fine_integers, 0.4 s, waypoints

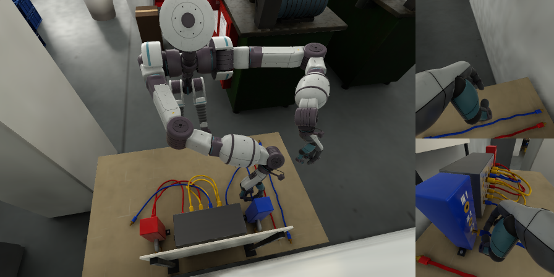R 820 205 70, 48 9 -87, -6 -99 -13, 1, tips 24 42 133, 28 71 136, 9 56 79. L 733 474 200, 48 -36 -80, 0 -91 41, 16, tips 24 -33 133, 26 -84 135, 9 -54 92. Base. Camera 1073 -98 1069, -54 13 -83, 19 98 3
82029,20491,7000,-29343,1341,-7409,146,2419,4166,13287,2759,7110,13551,898,5592,7863,73258,47435,20032,26394,1485,6777,1577,2390,-3278,13319,2559,-8356,13483,894,-5433,9230,0,0,0

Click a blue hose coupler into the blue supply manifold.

82384,20220,6600,-29330,1336,-7431,0,2688,6049,12258,3098,5218,12338,901,5614,7843,73323,47452,19953,26393,1485,6775,1575,2393,-3293,13318,2505,-8443,13480,895,-5447,9188,15,7,0
